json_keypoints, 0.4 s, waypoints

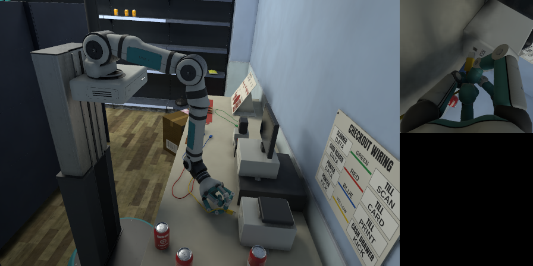R 583 -230 51, 60 -71 -37, -13 -55 83, 24, tips 0 24 110, 19 -10 106, 8 8 132, 16 -20 75, -8 -3 132. Base. Camera 507 -940 760, -5 88 -46, 99 9 5
{"arm": {"points": [510.8, -145.3, 95.9, 585.4, -218.2, 32.6, 579.8, -242.4, 69.3], "thumb": [0.0, 24.2, 109.5], "index": [18.7, -10.1, 105.9], "middle": [7.9, 7.9, 131.9], "ring": [15.5, -19.7, 74.7], "little": [-7.7, -3.1, 132.0]}, "base": [0.0, 0.0, 0.000]}

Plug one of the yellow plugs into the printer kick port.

{"arm": {"points": [513.0, -143.5, 95.0, 593.3, -216.2, 38.7, 584.0, -240.8, 74.9], "thumb": [0.0, 25.3, 108.9], "index": [18.9, -10.2, 105.4], "middle": [7.9, 7.6, 131.8], "ring": [15.1, -19.5, 76.7], "little": [-7.2, -2.5, 131.6]}, "base": [0.0, 0.2, 0.000]}
